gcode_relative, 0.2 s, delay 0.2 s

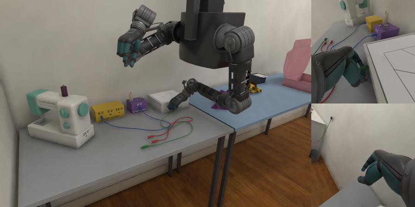R 521 146 1259, 21 13 -97, 84 49 25, 10, tips 15 29 124, 15 65 126, 7 43 74, -10 40 66. L 69 -182 826, 2 -39 -92, -99 -12 3, 2, tips 16 -34 107, 18 -58 108, 6 -43 69, -10 -41 61. Base. Camera 841 881 1443, -47 -78 -40, -86 51 1

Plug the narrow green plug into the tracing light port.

T1 G91 G1 X0.0 Y0.0 Z0.0 A0.0 B0.0 C0.0 S10.4
T2 G91 G1 X0.0 Y0.0 Z0.0 A0.0 B0.0 C0.0 S8.8
T2 M100 (index) 0.7 1.3 0.2
T2 M100 (middle) 0.0 -0.4 1.2
T2 M100 (ring) 0.5 -0.3 1.1
